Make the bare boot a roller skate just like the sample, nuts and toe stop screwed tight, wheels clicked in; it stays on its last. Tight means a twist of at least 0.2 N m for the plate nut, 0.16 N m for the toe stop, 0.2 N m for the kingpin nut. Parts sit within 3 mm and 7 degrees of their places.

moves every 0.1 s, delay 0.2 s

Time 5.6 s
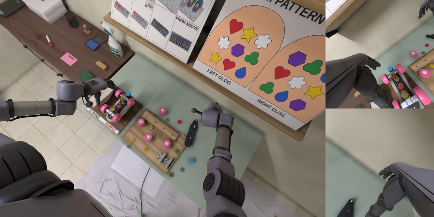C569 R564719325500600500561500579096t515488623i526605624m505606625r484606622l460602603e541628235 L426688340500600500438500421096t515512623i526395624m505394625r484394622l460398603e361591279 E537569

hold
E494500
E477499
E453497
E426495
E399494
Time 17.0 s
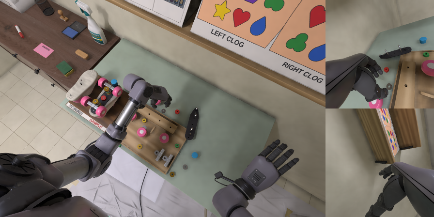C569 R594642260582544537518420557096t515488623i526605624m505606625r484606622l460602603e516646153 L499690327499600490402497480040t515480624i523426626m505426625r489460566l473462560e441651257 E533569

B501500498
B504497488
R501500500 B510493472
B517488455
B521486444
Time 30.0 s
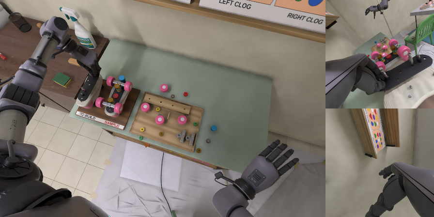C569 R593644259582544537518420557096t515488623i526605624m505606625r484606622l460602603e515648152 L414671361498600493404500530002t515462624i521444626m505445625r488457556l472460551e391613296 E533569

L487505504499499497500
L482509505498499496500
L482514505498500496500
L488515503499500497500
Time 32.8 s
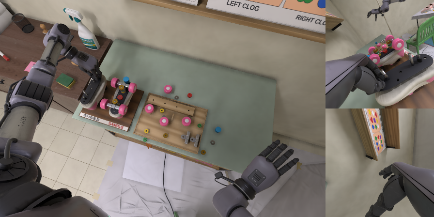C569 R592640260582544536518420557096t515488623i526605624m505606625r484606622l460602603e514644153 L412678362507599489405510529002t515462624i521444626m505445625r488457556l472460551e399611302 E533569

L500505500
L500505500
L500505500
L500504500
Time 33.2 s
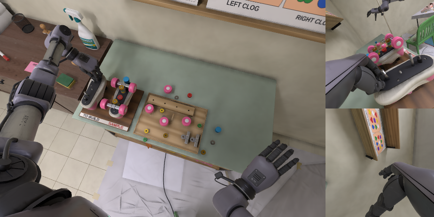C569 R592640260582544536518420557096t515488623i526605624m505606625r484606622l460602603e514644153 L412680362507599489405510529002t515462624i521444626m505445625r488457556l472460551e401611303 E533569

L500504500
L500500500t502477490i499515493m500514492
hold
L500500499
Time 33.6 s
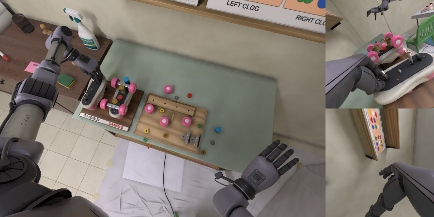C569 R592640260582544536518420557096t515488623i526605624m505606625r484606622l460602603e514644153 L412681362507599489405510529002t515461624i521444626m505445625r488457556l472460551e402611304 E533569

hold
hold
hold
Lt501488496i499508497m500507496
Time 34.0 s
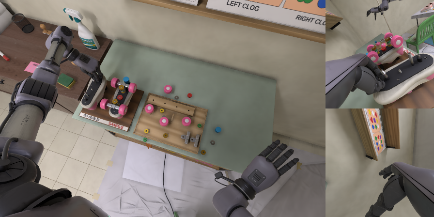C569 R592640260582544536518420557096t515488623i526605624m505606625r484606622l460602603e514644153 L412681362507599489405510529003t515462624i521444626m505444625r488457556l472460551e402611304 E533569

Lt501500500i500501500m500501500
Lt500501500i500499500m500499500
L500500500
Lt500501500i500499500m500499500
Lt500501500
Lt500505500i500495500m500495500
Lt500510500i501491499m500491499r500502505l500501504
Lt500513500i501490499m500489499r500503506l501503505
Lt500513500i501494500m500494500r500502508l501502506
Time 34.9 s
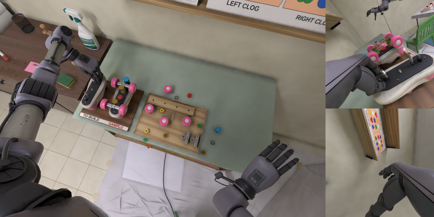C569 R592640260582544536518420557096t515488623i526605624m505606625r484606622l460602603e514644153 L412681362507599489405510529011t515465624i522440626m505440625r488457556l472460551e402611304 E533569

Lt499510500i500498500r500501506l500501505
Lt499504500
Lt500497500r500500502l500500502
Lt500495500
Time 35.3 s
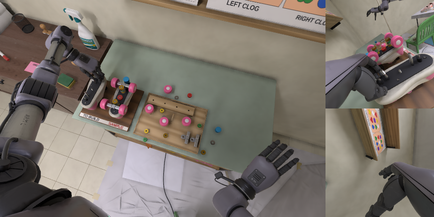C569 R592640260582544536518420557096t515488623i526605624m505606625r484606622l460602603e514644153 L412681362507599489405510529032t515479624i522432625m505432625r489460565l473462558e402611304 E533569

L500497500
L500491500
L500485500
L500480500
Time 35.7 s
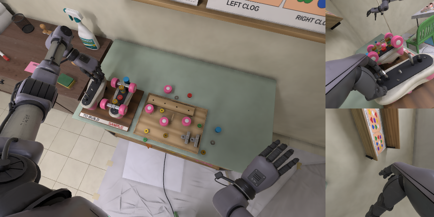C569 R592640260582544536518420557096t515488623i526605624m505606625r484606622l460602603e514644153 L412680362507599489405510529028t515475624i522432625m505432625r489460566l473462559e400611303 E533569

L500477500
L500475500
L500479500
L500487500
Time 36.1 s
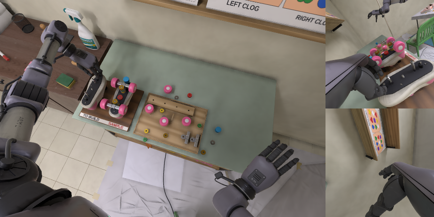C569 R592640260582544536518420557096t515488623i526605624m505606625r484606622l460602603e514644153 L412671362506599489405509529027t515474624i522432625m505432625r489460566l473462559e393609300 E533569

L500494499
hold
hold
hold
